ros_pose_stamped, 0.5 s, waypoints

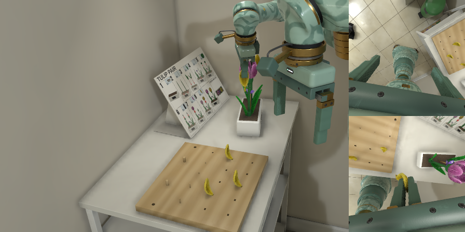R 255 -487 340, -6 -18 -98, -31 -93 19, 7. L 446 64 471, 0 0 -100, 0 -100 0, 110. Base. Camera 826 552 817, -25 -85 -47, -94 33 -10
right_pose: {position: {x: 0.2546, y: -0.4875, z: 0.3395}, orientation: {x: 0.982, y: -0.161, z: -0.015, w: 0.094}}
right_gripper: {position: 0.0075}
left_pose: {position: {x: 0.4456, y: 0.0639, z: 0.4708}, orientation: {x: 1.000, y: 0.001, z: -0.001, w: 0.000}}
left_gripper: {position: 0.1100}
base: {forward: 0.0000, left: 0.0000, turn_left: 0.000}

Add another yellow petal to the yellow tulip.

right_pose: {position: {x: 0.1631, y: -0.5990, z: 0.3915}, orientation: {x: 0.901, y: -0.422, z: -0.046, w: 0.089}}
right_gripper: {position: 0.0049}
left_pose: {position: {x: 0.4458, y: 0.0641, z: 0.4708}, orientation: {x: 1.000, y: 0.001, z: -0.001, w: 0.000}}
